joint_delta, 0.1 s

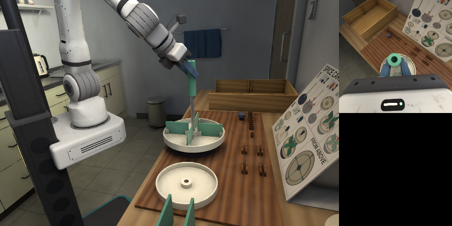R joints 78 1 126 56 47 78, 283 -387 279, 65 -15 -74, -23 -97 0, 25. Torso joints 469. Base. Camera -226 -860 428, 60 71 -38, 74 -67 -8

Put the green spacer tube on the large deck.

R501522519533479452475 B500500500
